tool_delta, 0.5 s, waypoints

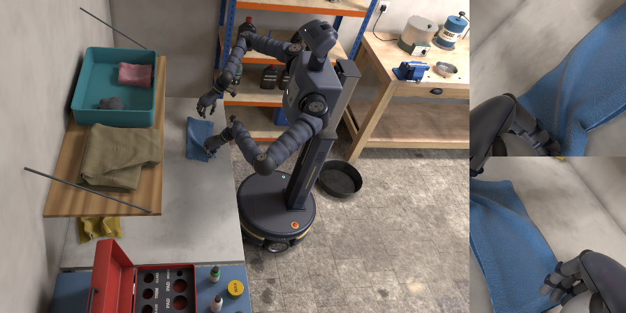R 30 1339 1527, 0 100 0, -80 0 -59, 29, tips 15 25 124, 21 69 126, 4 69 125, -13 70 121, -27 72 109. L 66 1375 1284, 3 100 0, 100 -3 -3, 0, tips 15 -39 124, 19 -52 126, 4 -49 125, -12 -47 122, -27 -49 109. Base. Camera 2204, 10 73 68, 99 -13 0

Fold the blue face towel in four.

R500500500500500500501t500501501i499500499m500500500r500500500l500500500 L500504504503500500500t503480492i501515494m500505497r500500500l500499500 B500500500
